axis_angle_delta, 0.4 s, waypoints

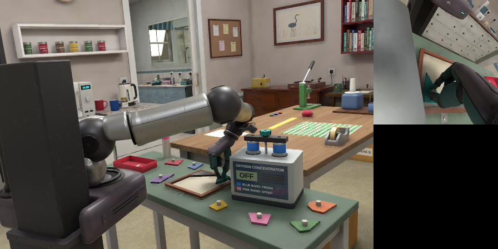R 481 -197 39, 0 0 -100, -71 71 0, 0, tips 15 37 124, 16 57 126, 6 44 66, -10 41 59, -21 40 54. Camera -578 -569 451, 89 41 -19, 41 -91 -8

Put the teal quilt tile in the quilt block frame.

position: 0.2 -0.5 -0.6; gripper: 0.1; thumb: 0.1 0.5 -0.2; index: 0.1 -0.6 -0.2; middle: 0.0 0.0 0.0; ring: 0.0 -0.1 0.0; little: 0.0 0.0 0.0
